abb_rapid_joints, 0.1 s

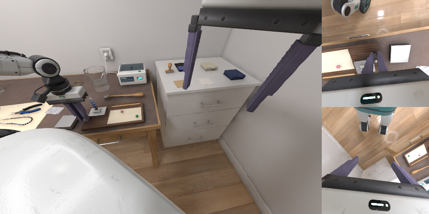R joints 134 2 -96 75 -46 97 -106, 369 51 309, 0 0 -100, 0 100 0, 128. L joints 45 125 -66 119 105 -66 38, 214 547 48, 0 0 -100, -68 73 0, 14. Torso joints 228. Camera 139 46 451, 60 40 -69, 55 -83 0
T_ROB_R: MoveAbsJ [134.3,1.7,-96.1,75.5,-46.0,96.8,-105.8], vmax, fine, tool0;
T_ROB_R: g_MoveTo 128.0;
T_ROB_L: MoveAbsJ [44.9,125.3,-66.1,118.5,105.4,-65.8,38.2], vmax, fine, tool0;
T_ROB_L: g_MoveTo 13.8;
Set_torso [227.8];

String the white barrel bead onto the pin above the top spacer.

T_ROB_L: MoveAbsJ [46.0,127.4,-60.9,117.9,109.0,-71.6,34.5], vmax, fine, tool0;
T_ROB_L: g_MoveTo 8.9;
